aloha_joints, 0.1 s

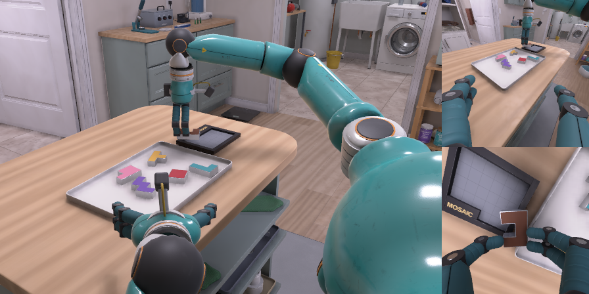R joints 112 93 -71 80 -78 99 93, 531 -465 45, -1 0 -100, -21 98 0, 33, tips 0 -26 129, 12 24 131, -12 24 131. L joints 70 44 -20 142 60 -67 110, 419 -36 96, 36 -87 -34, -93 -38 -2, 126, tips 0 75 145, 12 -74 147, -12 -74 147. Torso joints 354. Base. Camera 216 456 461, 20 -88 -43, -97 -23 1
[1.226, 0.762, -0.340, 2.475, 1.053, -1.170, 1.920, 1.00, 0.000, 0.075, 0.145, 0.012, -0.074, 0.147, -0.012, -0.074, 0.147, 1.963, 1.628, -1.248, 1.405, -1.370, 1.735, 1.624, 0.26, 0.000, -0.026, 0.129, 0.012, 0.024, 0.131, -0.012, 0.024, 0.131, 0.354, 0.000, 0.000, 0.000]

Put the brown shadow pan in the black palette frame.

[1.226, 0.762, -0.340, 2.475, 1.053, -1.170, 1.920, 1.00, 0.000, 0.075, 0.145, 0.012, -0.074, 0.147, -0.012, -0.074, 0.147, 1.935, 1.663, -1.250, 1.390, -1.371, 1.719, 1.908, 0.14, 0.000, -0.021, 0.127, 0.012, 0.020, 0.129, -0.012, 0.020, 0.129, 0.353, 0.000, 0.000, 0.000]
